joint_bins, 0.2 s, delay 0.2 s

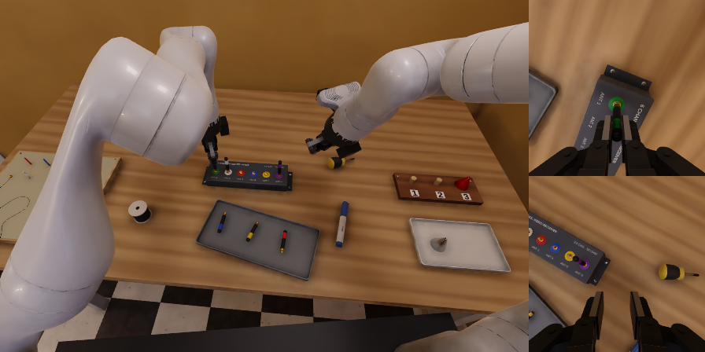R joints 19 9 0 115 -2 28 2, 500 -170 193, 44 17 -88, 35 -94 0, 27. L joints 50 48 52 76 -37 74 -100, 570 108 100, 0 1 -100, 98 22 0, 9. Camera 50 -4 670, 61 -4 -79, -7 -100 0

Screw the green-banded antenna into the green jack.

128 128 128 128 128 128 128 80 106 119 83 129 160 116 166 17
